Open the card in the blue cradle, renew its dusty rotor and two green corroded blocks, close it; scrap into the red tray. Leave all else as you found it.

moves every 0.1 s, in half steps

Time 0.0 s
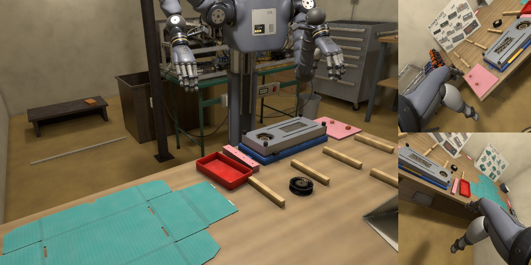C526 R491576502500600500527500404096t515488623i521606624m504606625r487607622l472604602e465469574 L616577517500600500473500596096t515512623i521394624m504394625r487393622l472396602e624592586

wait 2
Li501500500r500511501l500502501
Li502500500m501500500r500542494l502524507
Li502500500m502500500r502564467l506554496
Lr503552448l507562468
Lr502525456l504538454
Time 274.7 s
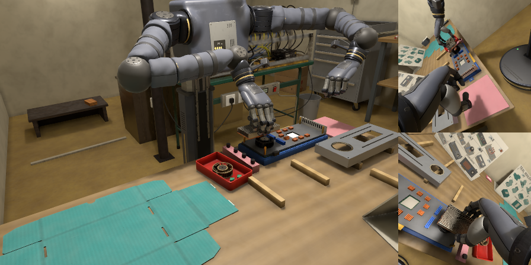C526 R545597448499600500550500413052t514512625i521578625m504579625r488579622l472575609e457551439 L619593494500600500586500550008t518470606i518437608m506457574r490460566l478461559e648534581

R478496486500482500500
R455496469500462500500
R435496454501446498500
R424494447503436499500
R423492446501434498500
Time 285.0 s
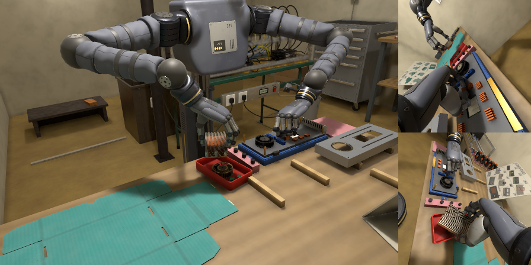C526 R510595423500600500600500499052t515512625i521578625m504579625r488579621l472575609e416536455 L569615460492596472585521549002t517466606i519441608m506456567r491460559l479461554e639549543

Lm500499497r499499498l500499499
hold
hold
L501500503503500502500r500499499l500499499e499496497
L502500501508502505500e497498493
L501500498514504509500
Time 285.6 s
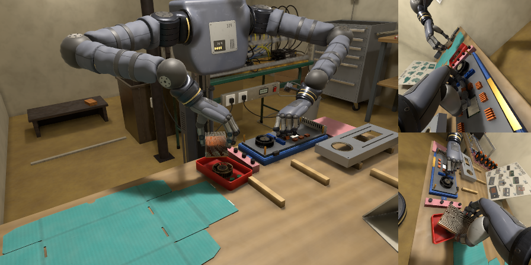C526 R510595423500600500600500499052t515512625i521578625m504579625r488579621l472575609e416536455 L569615460490596475585521549003t517466606i519442608m506455564r490459558l478459552e639549543

L502500497517504511500
L501502498519504512500
L501502498520506510500
L502502497518506509500
L502502497514504509500
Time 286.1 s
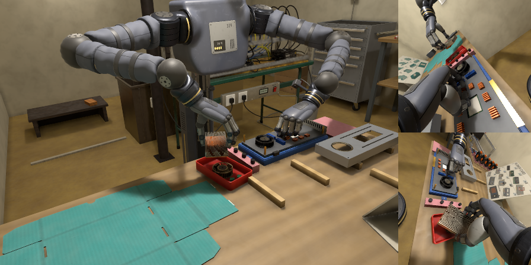C526 R510595423500600500600500499052t515512625i521578625m504579625r488579621l472575609e416536455 L569615460481598490585521548003t517467606i519442608m506455564r490459558l478459552e636553540

L501502498510502506500
L501502498
hold
hold
L500498500503500502500
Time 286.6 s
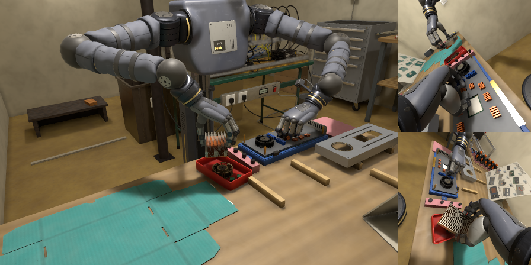C526 R510595423500600500600500499052t515512625i521578625m504579625r488579621l472575609e416536455 L569615460477597497585521549003t518467606i519442608m506455564r490459558l478459552e635554539

L500496500507502504500
L500496500512504507500
L499496502515504510500
L499498502518504509500
L500498500516504508500
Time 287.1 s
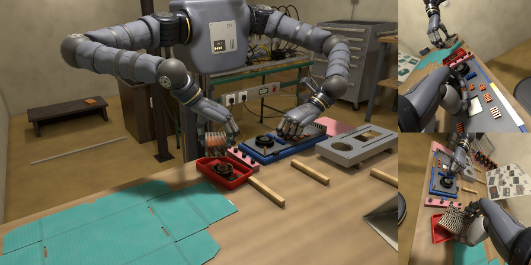C526 R510595423500600500600500499052t515512625i521578625m504579625r488579621l472575609e416536455 L568614460472596507585522549003t517467607i519442608m506455564r490459558l478459552e633556536

L500500500510502506500
hold
hold
hold
hold
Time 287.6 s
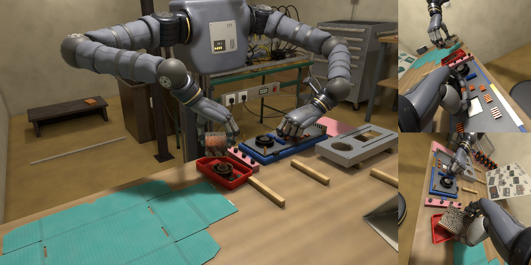C526 R510595423500600500600500499052t515512625i521578625m504579625r488579621l472575609e416536455 L568614460468594513585522549003t517467607i519442608m506455564r490459558l478459552e632557535

hold
hold
hold
L500502500508502505500e493498489
L500502500516504508500
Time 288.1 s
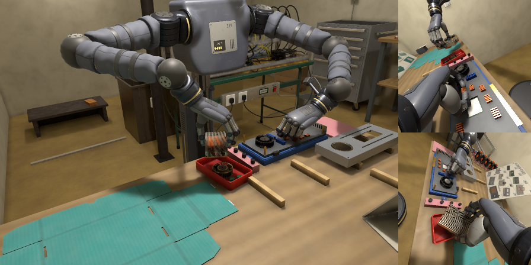C526 R510595423500600500600500499052t515512625i521578625m504579625r488579621l472575609e416536455 L568614460468594514584522549003t517467607i519442608m506455564r490459558l478459552e632557534

L501502498518506509500t501496498i500503499r500499500
L501500498515504510500
L500500500510502506500
L499502502507502504500
hold
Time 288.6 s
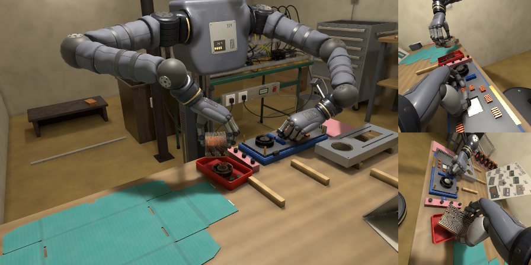C526 R510595423500600500600500499052t515512625i521578625m504579625r488579621l472575609e416536455 L568615461461588528584522549003t518467606i518442609m506455564r490458558l478459552e628558530

hold
hold
L500500500t500498499i501503498m500500501l501500501
Lm500500502r500500501
L501502498m500501503r500501502l501501502
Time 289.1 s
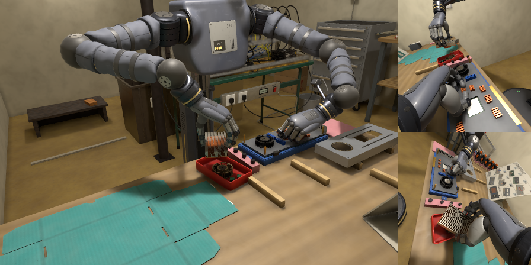C526 R510595423500600500600500499052t515512625i521578625m504579625r488579621l472575609e416536455 L568615461461588528585522549003t518467606i519442608m506456565r490458558l479459553e628559529

hold
hold
hold
Lt500499499i500501499
Lt500500501i500501500
Lt500502500i500498500
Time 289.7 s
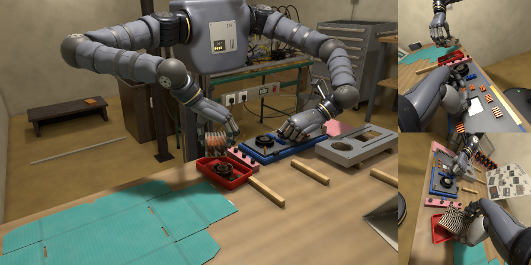C526 R510595423500600500600500499052t515512625i521578625m504579625r488579621l472575609e416536455 L568615460461588528585522549003t519467606i519441608m506456567r490459560l479460554e627559529

Lt500503500i500497500
Lt500505501i500496500
Lt500504501
hold
Lt499503500
L502498501
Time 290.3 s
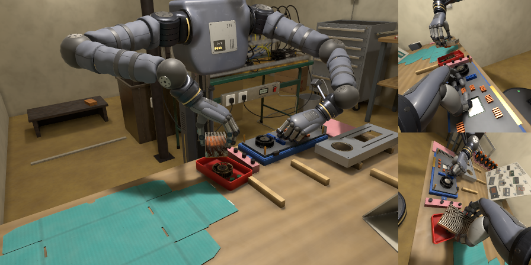C526 R510595423500600500600500499052t515512625i521578625m504579625r488579621l472575609e416536455 L568615460461588528585522549008t519470606i519437608m506456567r490459560l479460554e627559529

L502490501
L505472503498500499500t499502501
L507446507t499499501i499499500m500500502r500500501l500500501
L528440523495498492500t499498500m500500504r500500502l500500502e539454532
L565452546491496485500m500500505r500499503l500500503e557446562
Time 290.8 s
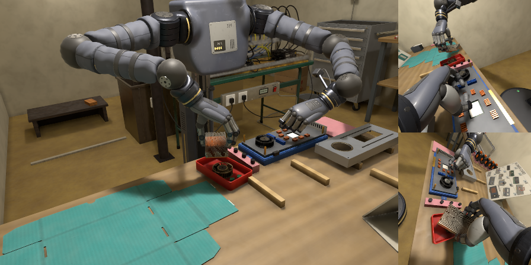C526 R510596423500600500600500499052t515512625i521578625m504579625r488579621l472575609e416536455 L571606462464589526585520549009t518471607i518437608m506457569r490459561l479460555e632553533

R512498510499510502500 L591466565487496480500m500500504r500500503l500500503
R533500526499526502500 L600472573483496478500m500500503
R549500538500540500500 L594474569483498478500i500500499r500500502l500500502
R556500543500548500500 L581480559487498480500r500500502e531466586
R559502545500552500500e536520473 L574482552490498482500l500501501e521468575
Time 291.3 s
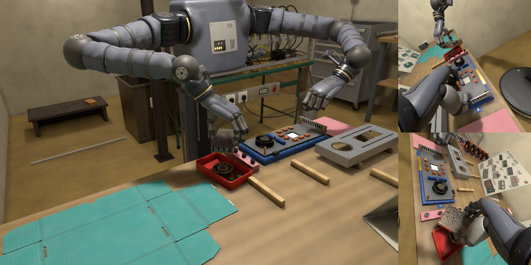C526 R518596429499600500597501478052t515512625i521578625m504579625r488579621l472575609e419537453 L594599478480597513586511550009t517470606i518436608m507457574r490458564l478460558e646542558

R565502546500558500500e556534464 L570484549490500482500r500501501e517474575
R569502548500562500500 L570484549489500484500e512478571
R568500546498558499500 L564484545490500486500r500501501
R560500540498552499500 L555486540491500487500
R550500534498546499500 L542488531493500489500
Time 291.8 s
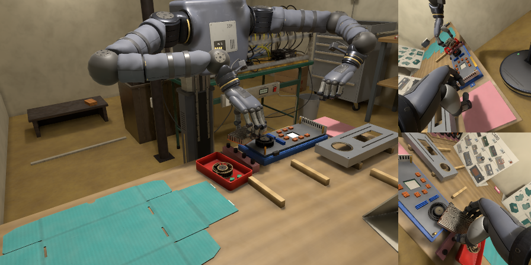C526 R536597442500600500570500429052t515512625i521578625m504579625r488579621l472575609e439547443 L614594492496600502587502550009t517470606i518436608m507457574r490460566l478461559e648537577

R542500531500538500500 L530492524495500492500
R533500526500530500500 L516496512499500494500
R526500519500524500500
R514500511 L500500500500500500500
hold
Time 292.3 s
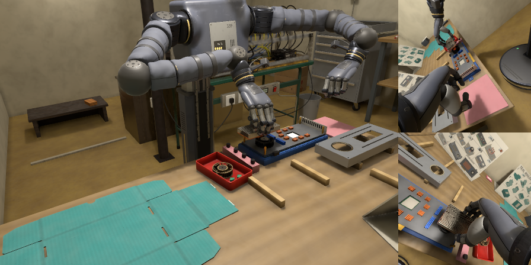C526 R545597448500600500550500413052t515512625i521578625m504579625r488579621l472575609e457553439 L619593495500600500587500550009t517470606i518436608m507457574r490460566l478461559e648536581

hold
R498496499500500500500
hold
R511498505
R533500519
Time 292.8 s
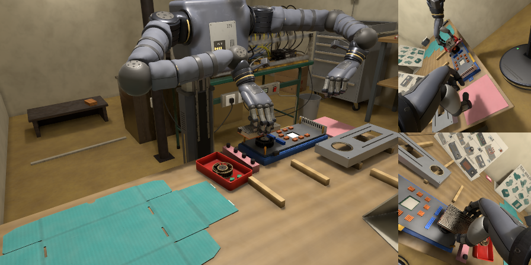C526 R546597449500600500550500413052t515512625i521578625m504579625r488579621l472575609e458554439 L619593495500600500587500550009t517470606i518436608m507457574r490460566l478461559e648536581

R557502534e576508496
R576502544e602508500
R584502546
R582502547
R572502543
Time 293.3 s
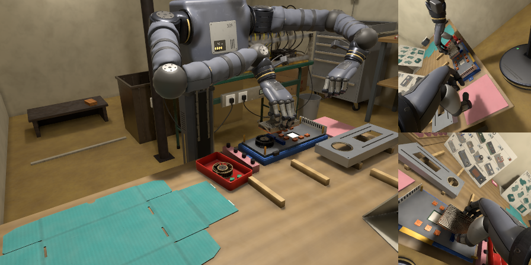C526 R565599460500600500550500413052t515512625i521578625m504579625r488579621l472575609e482557440 L619593495500600500587500550009t517470606i518436608m507457574r490460566l478461559e648536581

R562504537
R550512529500500500500e559506519
R537522521e540508516
R521526511e520514513
R507526504e505512508
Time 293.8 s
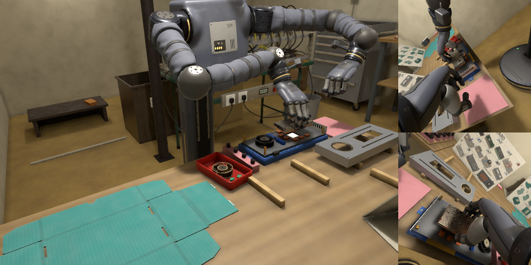C526 R577602467499600500549500413052t515512625i521578625m504579625r488579621l472575609e496560445 L619593495500600500587500550009t517470606i518436608m507457574r490460566l478461559e648536581

R499518502e499506502
hold
hold
hold
R500498500
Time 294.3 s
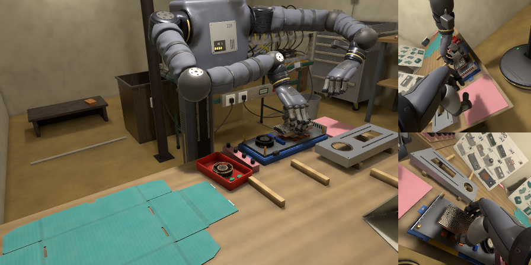C526 R577606467500600500550500413052t515512625i521578625m504579625r488579621l472575609e496561445 L619593495500600500587500550009t517470606i518436608m507457574r490460566l478461559e648536581

R500500500
R500502500500498500500
R501506503
R499508502500498500500
R499506502
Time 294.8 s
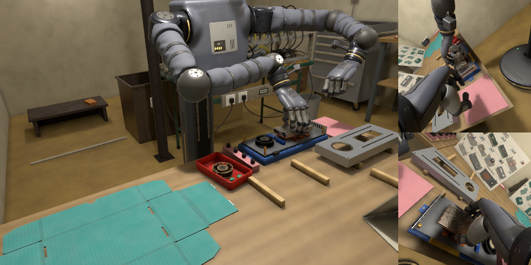C526 R578608467500600500551500414052t515512625i521578625m504579625r488579621l472575609e496562446 L619593495500600500587500550009t517470606i518436608m507457574r490460566l478461559e648536581

R500504500
R500504500t502539490i500479496
R499504502
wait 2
Lt500500501i500499502m500500501
Lt501505508i499492510m499499510
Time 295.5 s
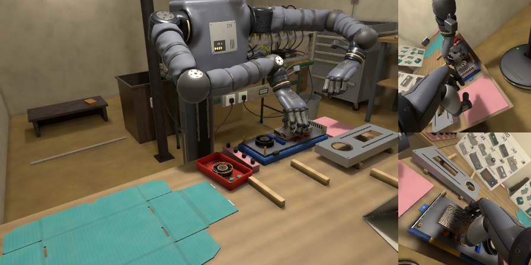C526 R578609467500600500551500414052t515512625i521578625m504579625r488579621l472575609e496563446 L619593495500600500587500550009t517470606i518436608m507457574r490460566l478461559e648536581

Lt501519517i500478517m498491530
Lt499534516i502465514m499464546
Lt499531509i504468505m500442539
R500500500 Lt498524501i506482500m502453521
Lt498512499i505493499m502472503
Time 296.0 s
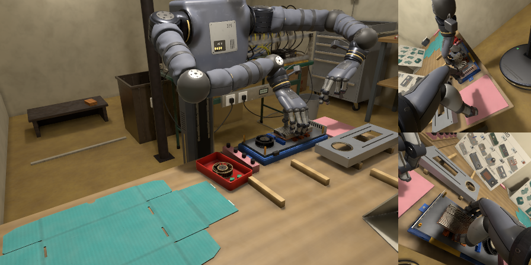C526 R578609467500600500551500414052t515512625i521578625m504579625r488579621l472575609e496563446 L619593495500600500587500550082t517504624i520398625m505414625r490460566l478461559e648536581

Lm501487500
hold
R500502500t501522497i500488499m500493499r500497499 Lt500492501i500510501m500510500
Rt500502500i500499500m500499500r500499500 Lt500486501i500512501m500511500
Rt500499500i500501500m500501500r500501500l500502500 Lt500485501i500512501m500511500
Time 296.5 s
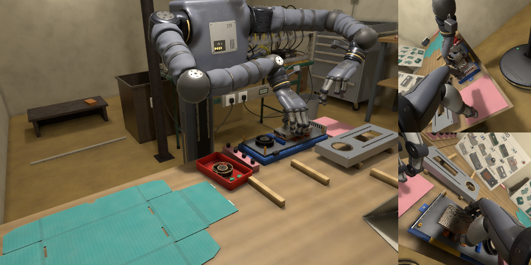C526 R578609467500600500551500414053t515511625i521579626m504579625r488579621l472575609e496563446 L619593495500600500587500550086t515505624i523403626m506404625r490460566l478461559e648536581

Rt500498500i500503500m500503500r500503500l500503500 Lt500488500i500511500m500512500
Rt500497500i500504500m500504500r500504500l500505500 Lt499487500i500511500m500512500
Rt500493499i500507500m500507500r500507500l500510500 Lt500486500i500510500m500512500
Rt500490499i500510500m500511500r500511500l500514499 Lt500488500i500511500m500512500
Rt500494500m500508500r500508500 Lt500490500i500512500m500512500
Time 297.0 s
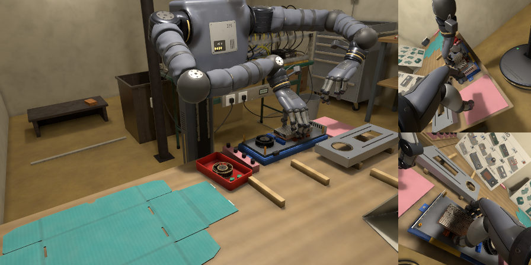C526 R578609467500600500551500414069t515503624i521587626m504587625r487587622l472586609e496563446 L619593495500600500587500550049t515484624i524419626m506420626r490460566l478461559e648536581

Rt500498500i500504500r500505500l501505499 Lt500491500i500512500m500513500
Rl501501500 Lt500491500i500512500m500511500
Rt500502500l500501500 Lt500492500i500506500m500506500
Rl500502500 Lt500497500i500505500m500503500
Li500503499m500502499
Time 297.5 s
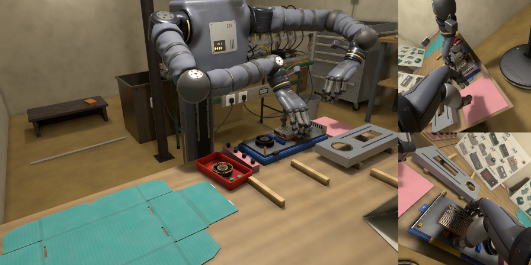C526 R578609467500600500551500414075t515502624i521591626m504591625r487592622l473592608e496563446 L619593495500600500587500550023t515473625i524434626m506435626r490460566l478461559e648536581

Lt500496499i500505499m500504499r500500499l501500499
R500496500 Lt500498500i500501500m500501500r499500500l501500500
R500490500 Li500499500m500499500
R500476500 Ll500500501
R501454498
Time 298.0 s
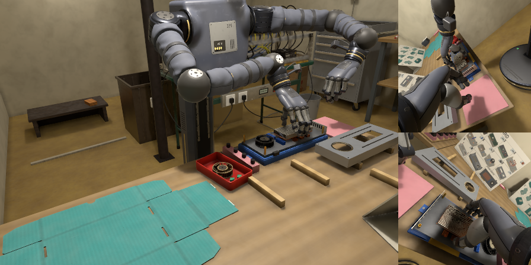C526 R578606467500600500551500414074t515502624i521591626m504591625r487592622l473591608e496562446 L619593495500600500587500550020t515471624i524436625m506436625r490460566l479461559e648536581

R521446490498500499500
R557458474497500498500e540468504 Lr501500500
R587478460495500497500e555472514
R603490454493500496500e564476522
R603496454492502495500
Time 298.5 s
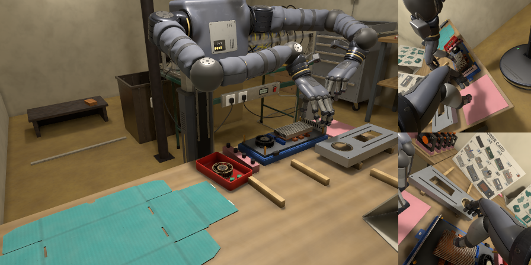C526 R594597459502600496551496414074t515502624i521591626m504591625r487592622l473591608e507555448 L619593495500600500587500550020t515471625i524436625m506435625r490460566l479461560e648536581

R595496454492502495500
R586498458493500496500
R578500462494500494500
R567506469494500494500
R550518477
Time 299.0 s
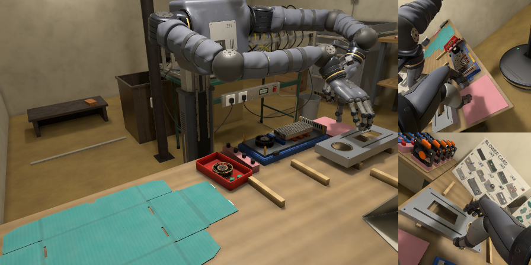C526 R617597449505599491550490414074t515502624i521591626m504592625r487592622l473591608e522552457 L619593495500600500587500550020t515471625i524436625m506435625r491460566l479461560e648536581

R531530484497500498500
R511536493e509510513
R501528498
hold
R500502500
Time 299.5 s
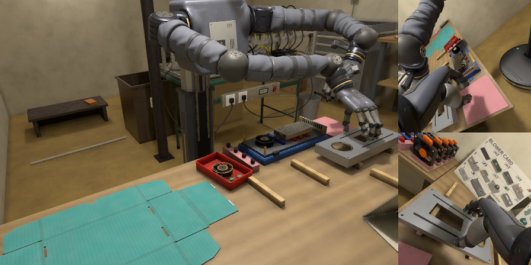C526 R621604447505599490550488414074t515502624i521591626m504592625r487592622l473591608e526554461 L619593495500600500587500550020t515471625i524436625m506435625r491460566l479461560e648535581

hold
hold
Rt500499500i500502499
Rt500491500i500511497m500506499r500502500
Rt500478495i500525491m500517495r500512497l499507497
Rt500469487i500531486m500528489r500525492l498519490
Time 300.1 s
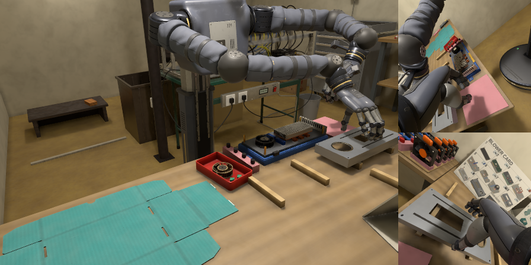C526 R621604447506599490550488414092t515493624i521603622m504598624r487595621l473592608e525554461 L619593495500600500587500550020t515471625i524436625m506435625r491460566l479461560e648535581

Rt500472484i500527485m500529487r500528489l497527483
Rt499483487r500526487l498525480
Rt500492492m500512492
Ri500502498r500509494
Rr500503497
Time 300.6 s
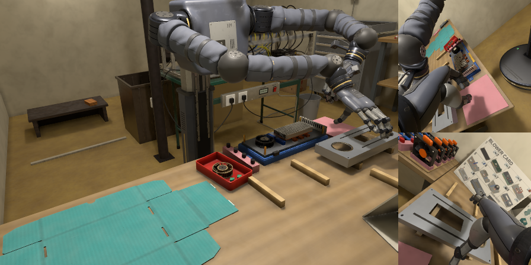C526 R621604447506599490550488414096t515464607i521629607m503630608r487630606l471620589e525554461 L619593495500600500587500550020t515471625i524436625m506435625r491460566l479461560e648535581

R500506500t500504505i500494505m501496504r500494505l501498502
R500520500i500495505r500494505
R499532502t500505504i500495504m500496504
R499536502t500505503i500495504m500495504r500496503
R500534500
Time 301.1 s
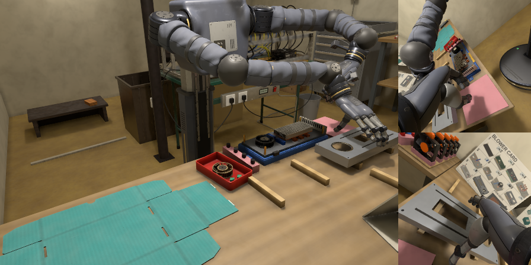C526 R621611447506599490550488414096t515470612i521622613m504624614r487623611l472617593e526557462 L619593495500600500587500550020t515471625i524436625m506435625r491460566l479461560e648535581

R500528500
R498518499t500499500i500498501
Rt500508504i500494503m500497501
Rt500501500i500499500m500501500
Rt500506503i500496502m500497501
Rt500497498i500504498m500501500
